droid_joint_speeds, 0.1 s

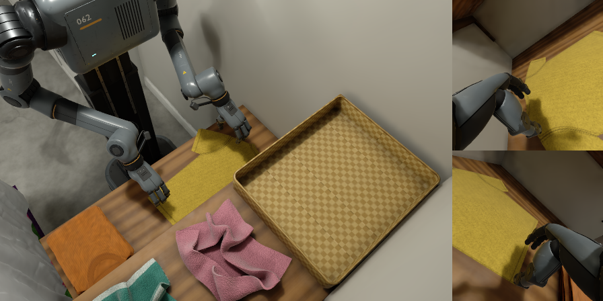R joints -26 17 -39 108 -27 -48 42, 362 -110 870, 0 0 -100, 100 8 0, 67, tips 17 5 123, 27 88 124, 6 88 125, -16 88 121. L joints -32 13 -26 119 -24 -55 41, 371 212 920, -1 0 -100, -97 -23 1, 67, tips 17 -5 124, 27 -88 124, 6 -89 125, -16 -89 121. Torso joints 861. Base. Camera 875 -259 2010, -37 33 -87, 64 77 2

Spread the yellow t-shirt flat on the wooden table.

[0.02, -0.02, 0.01, -0.10, -0.03, 0.07, 0.03, 0.36, 0.001, 0.009, 0.000, 0.000, 0.000, 0.000, 0.000, 0.000, 0.000, 0.001, -0.023, 0.000, -0.21, -0.03, -0.18, -0.11, -0.43, 0.15, 0.43, 0.34, 0.000, -0.031, 0.000, 0.000, 0.000, 0.000, 0.000, 0.000, 0.000, 0.001, 0.015, 0.000, 0.000, 0.000, 0.000, 0.00]
